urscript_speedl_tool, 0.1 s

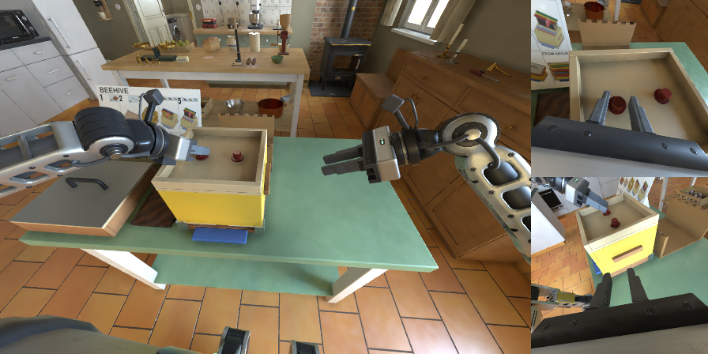R 143 267 297, -79 55 28, 32 -1 95, 28. L -178 288 383, 33 66 68, 90 0 -44, 34. Base. Head 9 46. Camera 513, 0 72 69, 100 0 0

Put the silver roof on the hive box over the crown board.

speedl(in_tool([0.000, 0.000, 0.000, 0.00, 0.00, 0.00]), a=5) # right
rq_move(190) # right
speedl(in_tool([0.079, -0.080, -0.092, -0.01, 0.00, 0.26]), a=5) # left
rq_move(177) # left
set_base([0.000, 0.000, 0.00])
set_head([0.00, 0.00])
